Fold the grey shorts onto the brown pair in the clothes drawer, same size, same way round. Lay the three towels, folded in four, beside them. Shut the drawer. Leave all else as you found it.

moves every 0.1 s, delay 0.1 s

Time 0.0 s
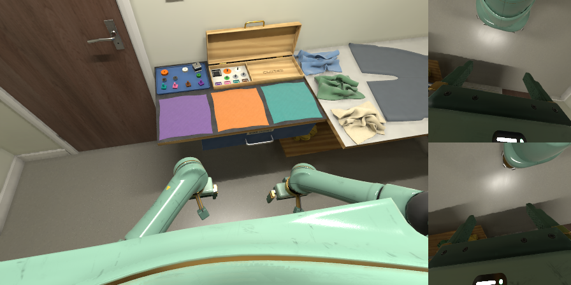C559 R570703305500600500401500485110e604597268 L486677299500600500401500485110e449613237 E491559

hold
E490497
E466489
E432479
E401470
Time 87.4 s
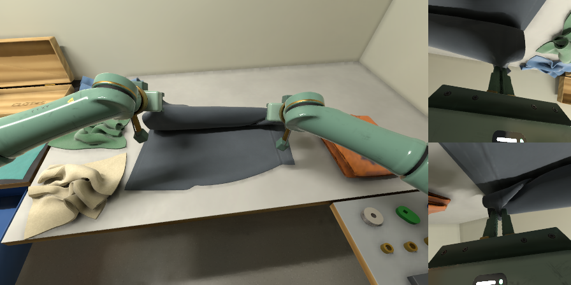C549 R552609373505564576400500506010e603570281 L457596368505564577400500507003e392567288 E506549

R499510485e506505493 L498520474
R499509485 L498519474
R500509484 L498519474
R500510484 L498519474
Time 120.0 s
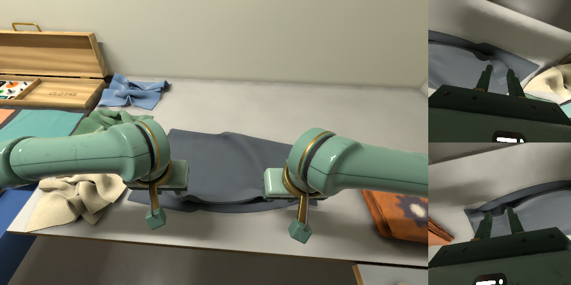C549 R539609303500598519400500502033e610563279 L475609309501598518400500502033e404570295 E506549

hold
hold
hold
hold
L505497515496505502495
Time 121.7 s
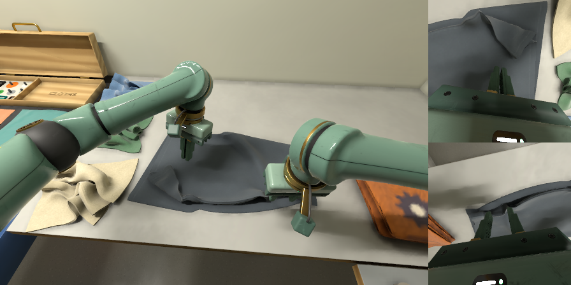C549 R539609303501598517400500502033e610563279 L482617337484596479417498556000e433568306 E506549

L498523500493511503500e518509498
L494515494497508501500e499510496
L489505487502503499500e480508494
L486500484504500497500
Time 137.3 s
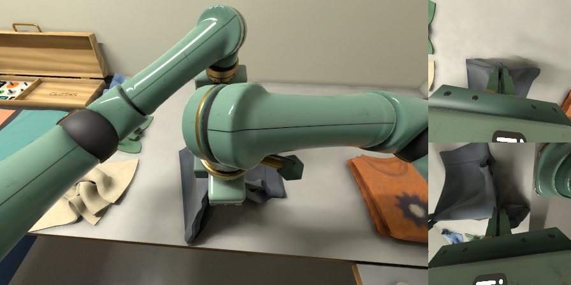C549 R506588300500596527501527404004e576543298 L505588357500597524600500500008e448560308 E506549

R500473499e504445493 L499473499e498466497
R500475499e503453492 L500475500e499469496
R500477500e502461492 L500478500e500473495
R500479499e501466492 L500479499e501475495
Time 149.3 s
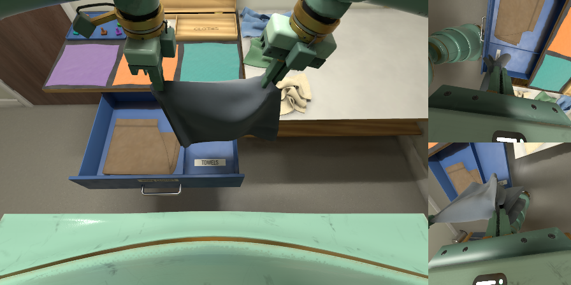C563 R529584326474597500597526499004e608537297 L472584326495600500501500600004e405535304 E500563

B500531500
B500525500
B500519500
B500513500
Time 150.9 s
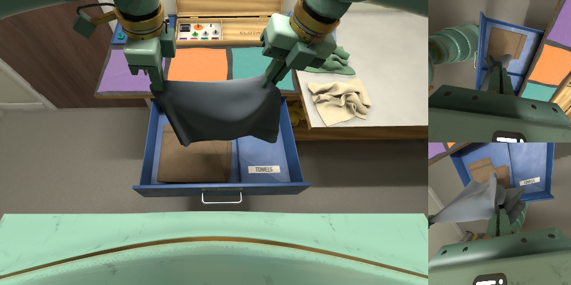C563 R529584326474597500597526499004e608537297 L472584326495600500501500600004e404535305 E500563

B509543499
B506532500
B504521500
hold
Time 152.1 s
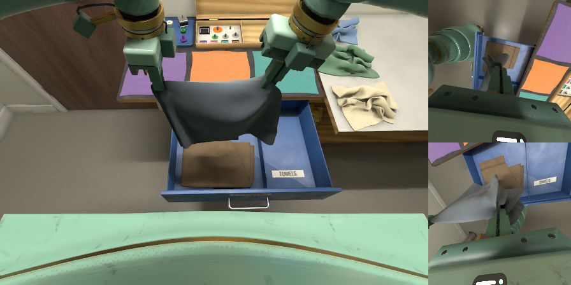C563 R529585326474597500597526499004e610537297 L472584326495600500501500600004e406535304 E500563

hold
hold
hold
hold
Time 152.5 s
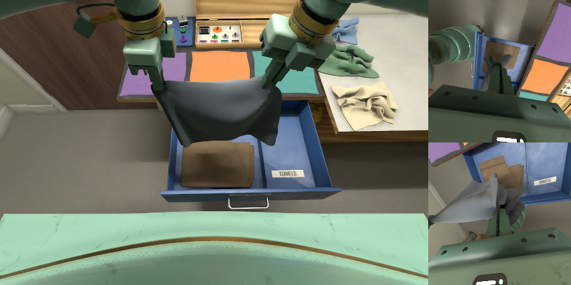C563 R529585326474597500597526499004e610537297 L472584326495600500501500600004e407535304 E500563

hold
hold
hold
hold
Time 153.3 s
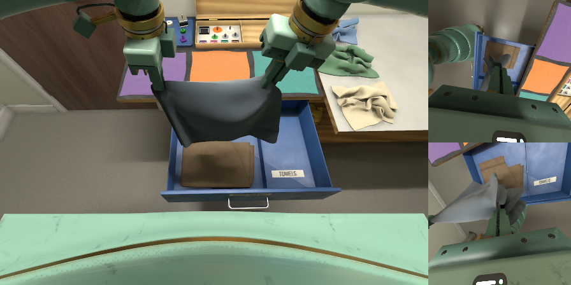C563 R529585326474597500597526499004e610537297 L472584326495600500501500600004e407535304 E500563

hold
hold
hold
hold
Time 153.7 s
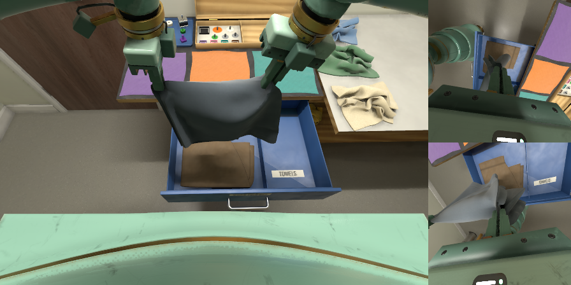C563 R529585326474597500597526499004e610537297 L472584326495600500501500600004e407535304 E500563

hold
hold
hold
hold
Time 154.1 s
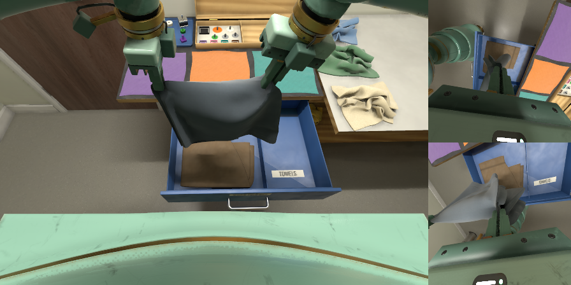C563 R529585326474597500597526499004e610537297 L472584326495600500501500600004e407535304 E500563

hold
hold
hold
hold
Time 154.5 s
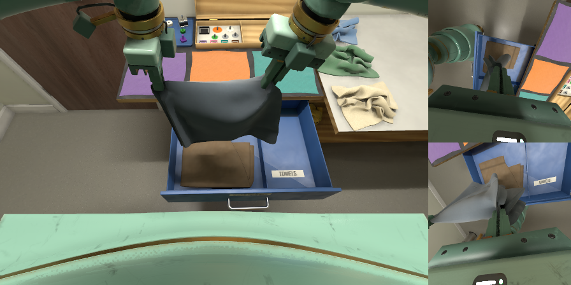C563 R529585326474597500597526499004e610537297 L472584326495600500501500600004e407535304 E500563

hold
hold
hold
hold
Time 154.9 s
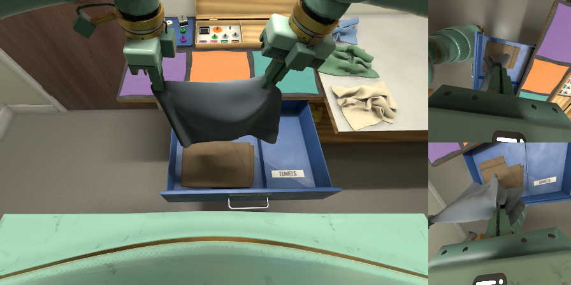C563 R529585326474597500597526499004e610537297 L472584326495600500501500600004e407535304 E500563

hold
hold
R501504519502500500500 L500505519502500500500
R501510539504500500500 L501511538504500500500
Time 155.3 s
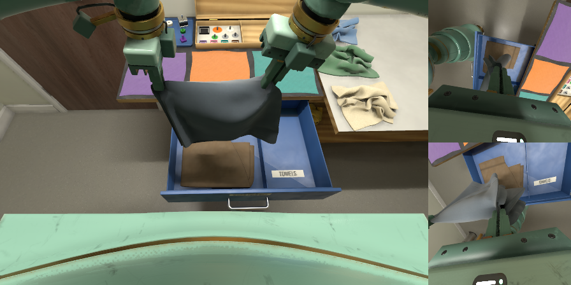C563 R529585329474596501596526499004e609538298 L472585330495600501501499600004e407536305 E500563

R501515546505500500500 L501515545505500500500
R501516543506500500500 L500516543506500500500
R501516538507500500500 L500517537506500500500
R501517534507500499500 L500519533506500500500
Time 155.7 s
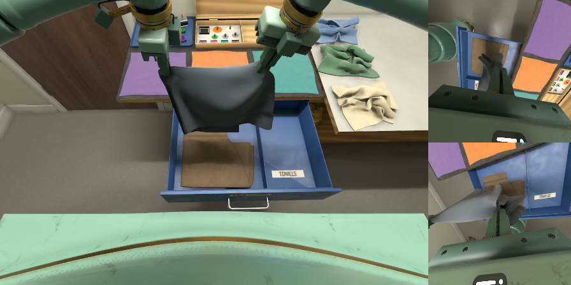C563 R529593347474596507596526501004e603544301 L473592347495600507501493600004e413543307 E500563

R501520532506500499500 L500520531507500500500
R501522530506500500500 L500522529507500500500
R501523526506500500500 L500524526506500500500
R501525523507500500500 L500525522506500500500
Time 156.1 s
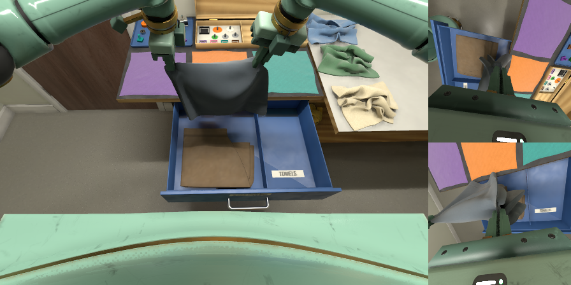C563 R530602360474596514597526504004e597550303 L473602360495599515501485599004e419551307 E500563

R500527520507500500500 L500527519507500500500
R500528517506500500500 L500528517507500500500
R500529513506500500500 L499530513506500500500
R501530510506500500500 L500530509505500500500
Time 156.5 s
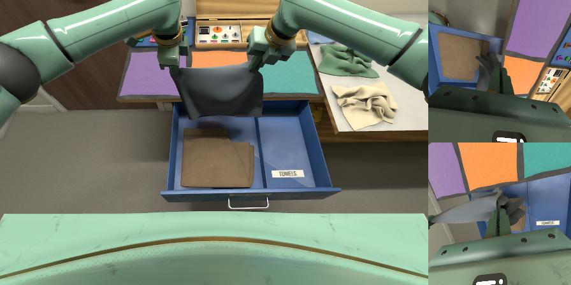C563 R530615368474594522597525506004e593558302 L473615368495597523501477597004e422559306 E500563

R501526504 L500527504504500500500
R501522499 L500522499
R500519497 L500519497
R500519495 L499520495
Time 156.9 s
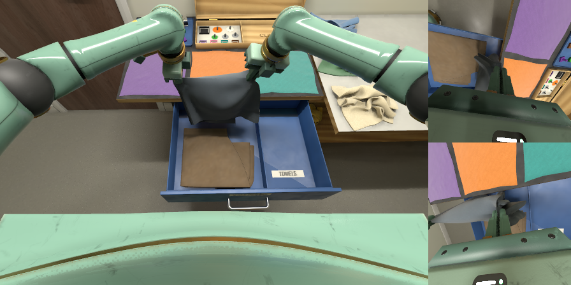C563 R530625368474593524596525507004e592564301 L473625368495597526501474597004e424564305 E500563

R500520489500500499500 L500520489
R500521483 L500520482499500500500
R501520480499500499500e507506494 L499520479
R501520479498501499500 L499521478498500500500
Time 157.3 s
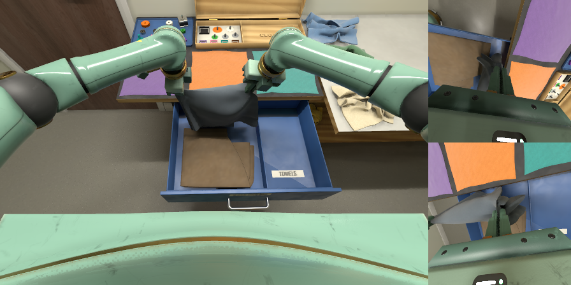C563 R530635362475594524597524507004e593568298 L473634362495597525501475597004e422569302 E500563

R500520479498501499500 L500520479
R500521479498500499500 L500520479498500500500
R501520479 L499520479
R501521478499500499500 L499521479499500501500
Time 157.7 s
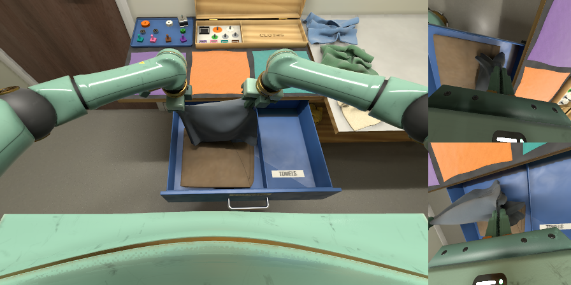C563 R530644353476595521597524505004e595572295 L473643353495597522501478597004e419574298 E500563

R500520479498500498500 L500521479498500500500
R500520479498500498500 L500520479498500500500
R500521479 L499520479
R501521480499500499500 L499520479499500500500
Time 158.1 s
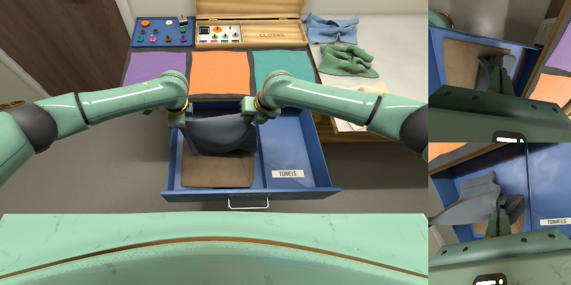C563 R530653344478596519597522505004e596576292 L473653344495598520501480598004e418579294 E500563

R501520480498500499500 L500521479498500500500
R500519481498500499500 L500520480
R500512488 L499511488499500500500
R500503495 L499503496
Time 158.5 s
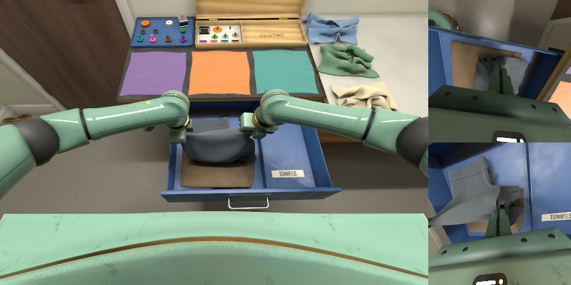C563 R529661337479596517598521504004e596580289 L473661337495598518500482598004e417583291 E500563

hold
hold
hold
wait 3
R500502492499501499500 L499502491499500500500
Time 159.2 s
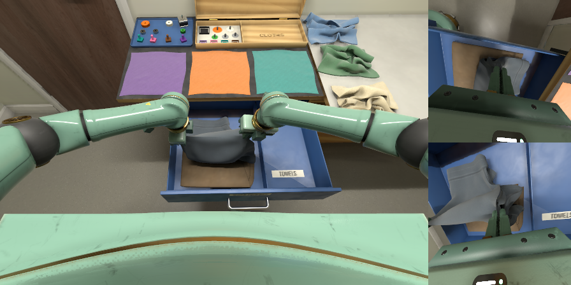C563 R529661337479596517598521504004e596580289 L473661337495598518501482598004e417583291 E500563

R500504483498501498500 L499504483498499500500
R499505479498500498500 L498505479498500500500
R499505480498500498500 L498505480498500500500
R499506480498500498500 L498505480497500501500
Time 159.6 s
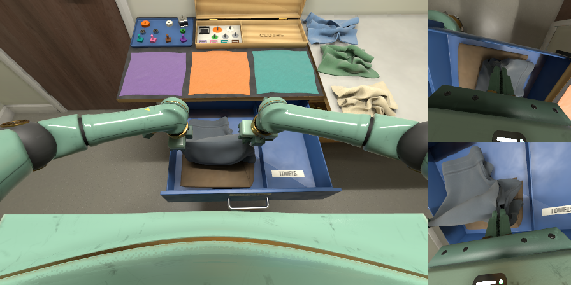C563 R529663330481597515598519503004e597581287 L472663330495599515500485599004e415584289 E500563

R499506480497500497500 L498505480
R499505481 L498505480498500500500
R499505481498500498500 L498505481497500500500
R499506480497500498500 L498506480497500500500
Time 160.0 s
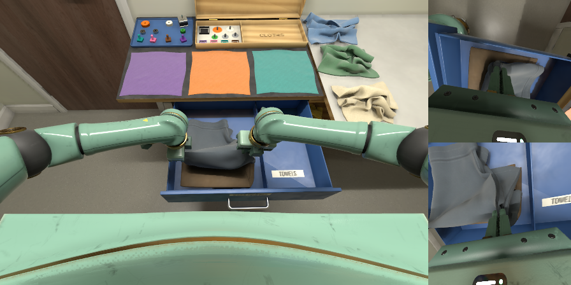C563 R528665322484598512599516502004e597583285 L472665322495599512500488599004e413586286 E500563

R499507480497500498500 L498507480497500500500
R499509484497500498500 L499509484497500500500
R500512487497500498500 L499512486496500500500
R501514488496500498500 L500514488496500500500
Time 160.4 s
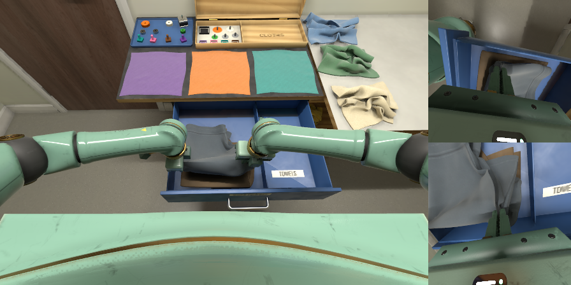C563 R528669314486599507599514501004e596585284 L471669314495600508500492600004e412588284 E500563

R501515488496500498500 L500515488496500500500
R500515488496500498500 L500515488496500501500
R500514489496500498500 L500513488496500500500
R501508493 L499508493
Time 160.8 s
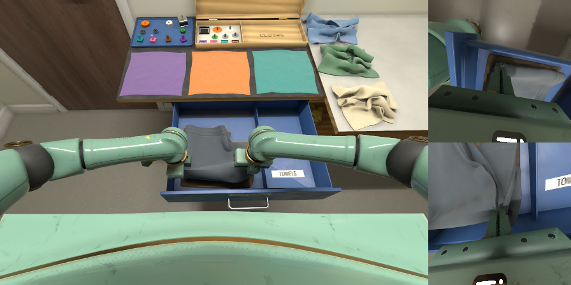C563 R528676309489599501599511501004e593588283 L471676309494600501500499600004e414591282 E500563

hold
hold
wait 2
R500500500 L500500499
R500504498500500499500 L500504497
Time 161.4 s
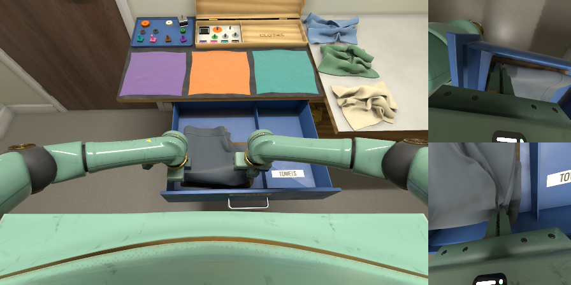C563 R528677308489599500599511500004e593588283 L471677308495600500500500600004e414591281 E500563

R501508496 L499508495
R501509495500500498500 L499509494
R501510495 L500509495
R501510495 L500510495500500499500
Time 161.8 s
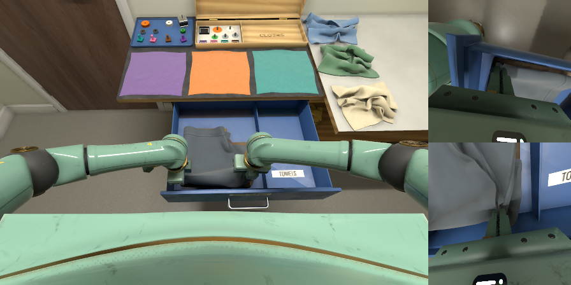C563 R528681307491600500600509500004e591590282 L471680306495600500500500600004e415593280 E500563

R501510496500500498500 L499510494
R501510496 L498510494
R501509495 L499509495
R501505497 L499505497
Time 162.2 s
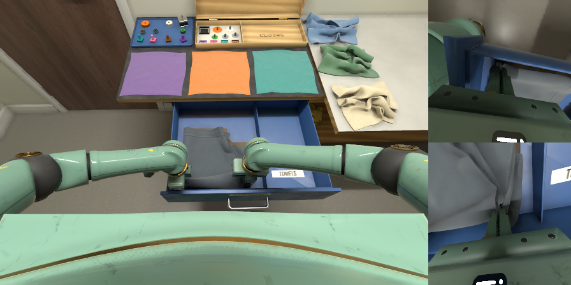C563 R528685305492600500600508500004e589592281 L471685304496600500500500600004e416594278 E500563

R501502499501500499500
L499500500
hold
R501499500500500499514 L499500500500500500509
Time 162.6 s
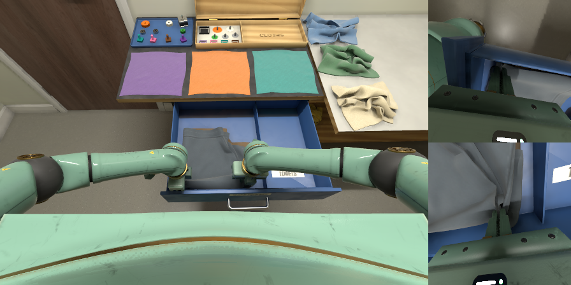C563 R528686304493600500600507500004e589592280 L471686304496600500500500600004e416595278 E500563

R501499500500500500513
R500499500500500500518 L499499499500500500517
L500499500
hold
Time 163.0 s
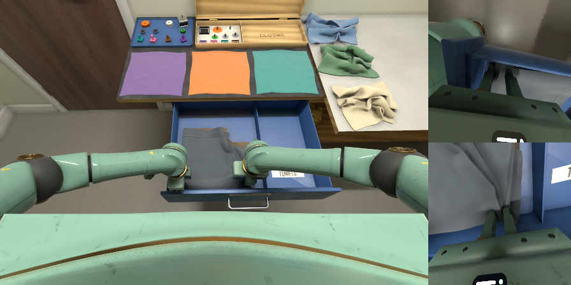C563 R528686304493600500600507501033e589592280 L471686303496600500501500600026e416595278 E500563

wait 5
R500500500
hold
R500492500 L500492500
R500480500 L500480500
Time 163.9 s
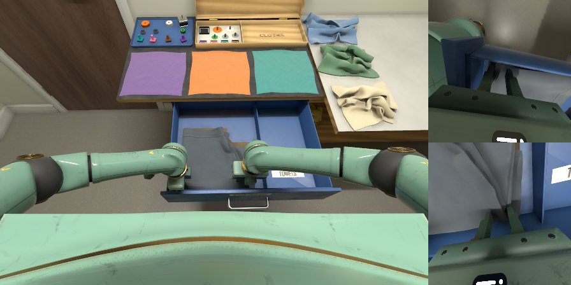C563 R528686304493600500600507501033e590592281 L471686304496600500501500600026e415594278 E500563

R500473500 L500473500
R500472499 L501471499
R502466500 L499466500
R505458501 L496460501
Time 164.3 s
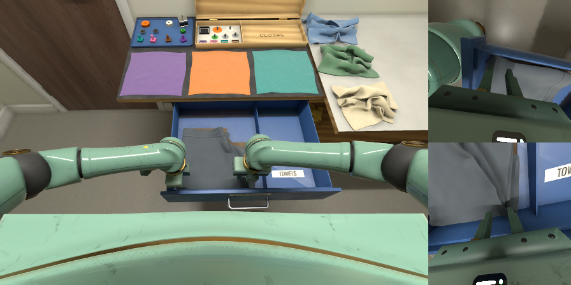C563 R529674304493600501600507500033e595587283 L471674303496600501500499600026e410590280 E500563

R512454503 L492457504
R518455505 L486456506
R525459507 L480459508
R531463509 L475463509
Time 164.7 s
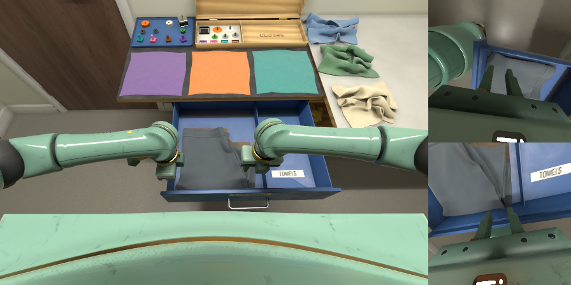C563 R534655306493600501600507500033e606576284 L466655305496600501501499600026e400581282 E500563

R536466510 L471466511
R538471511 L468470513
R542475512 L464473514
R543478513 L462476515
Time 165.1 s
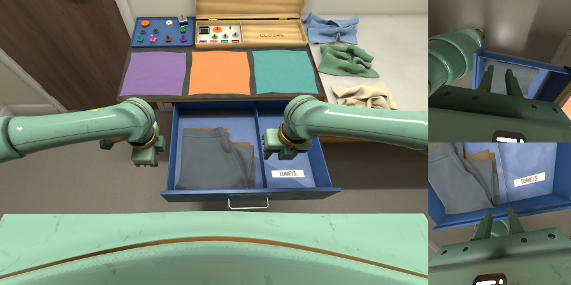C563 R550641311493600501600507501033e619565280 L453641311496600501501499600026e389570280 E500563

R532485510 L472483511
R515493505 L487492505
hold
hold
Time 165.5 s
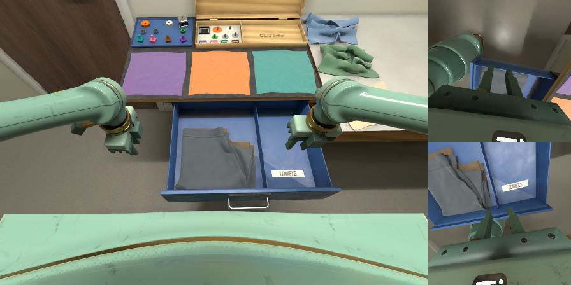C563 R561636314493600501600507501033e623561276 L444635314496600500501500600026e385566278 E500563

R500500499
hold
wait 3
R499500499
B500497500
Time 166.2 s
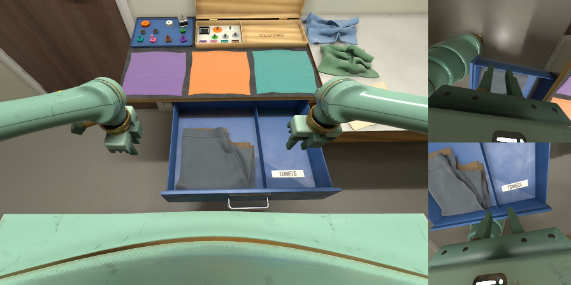C563 R561636314493600500600507501033e623561276 L444635314496600500500500600026e385566278 E500563

R500500500 B500492500
B499486500
B499479500
B499474500
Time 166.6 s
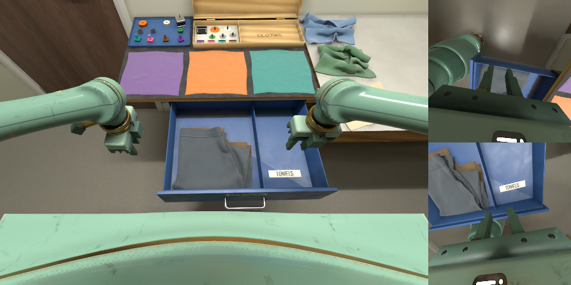C563 R561636314493600500600507501033e624561276 L444635314496600500500500600026e385566278 E500563

B499469499
L500500500 B499464499
B498459500
B498456500
